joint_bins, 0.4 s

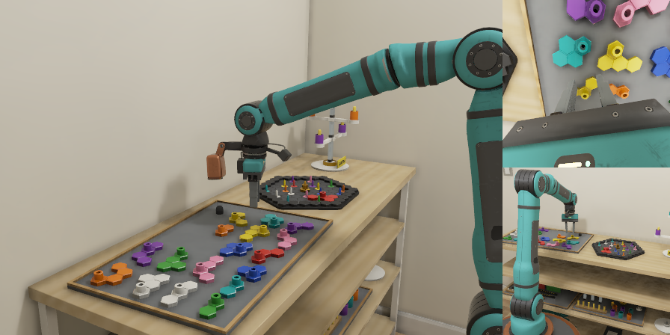R joints 16 5 107 -1 68 -19, 661 -175 80, -1 -1 -100, -6 100 -1, 36. Camera 433 1058 511, 18 -95 -26, -98 -19 0

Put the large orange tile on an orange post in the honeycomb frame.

101 140 113 128 130 125 83
